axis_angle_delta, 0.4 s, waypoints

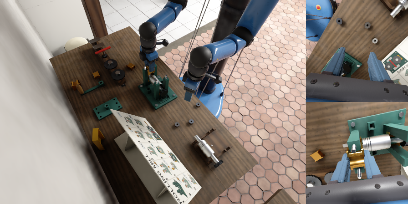R 516 -61 149, -1 0 -100, 16 99 0, 33. L 512 215 191, 0 0 -100, 94 33 0, 53. Base. Camera 948 460 880, -35 -40 -85, -74 67 -1

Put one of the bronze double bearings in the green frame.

right position: -0.1 0.0 -3.4; rotation: 0.56 -0.83 0.00 0.4; gripper: 0.0
left position: 0.0 0.0 0.0
base: 0.0 0.0 0.0
